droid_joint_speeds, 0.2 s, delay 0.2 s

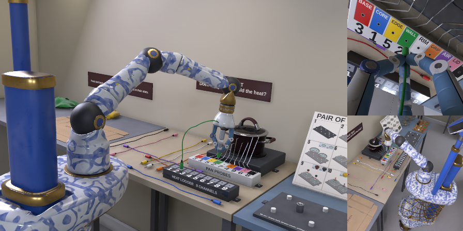R joints 4 55 -51 76 41 75 42, 511 -281 106, -8 7 -99, -17 -98 -6, 2, tips 0 -9 147, 8 5 147, -8 4 146. Torso joints 562. Base. Camera -822 -814 590, 84 48 -24, 50 -87 4

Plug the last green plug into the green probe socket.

[0.00, 0.01, 0.00, -0.01, 0.00, 0.01, 0.02, 1.00, 0.000, 0.000, 0.000, 0.000, 0.000, 0.000, 0.000, 0.000, 0.000, 0.000, 0.000, 0.000, 0.00]
